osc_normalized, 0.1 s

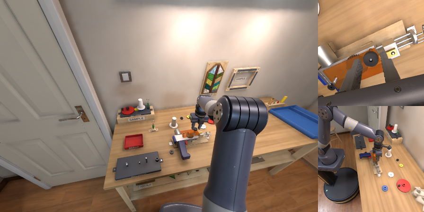R 568 -18 938, 0 1 -100, 18 -98 -1, 35. Base. Camera 28 166 1501, 80 12 -59, 14 -99 0

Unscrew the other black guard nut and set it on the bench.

[0.003, 0.001, -0.015, 0.001, -0.005, 0.000, 0.36, 0.000, 0.000, 0.000]
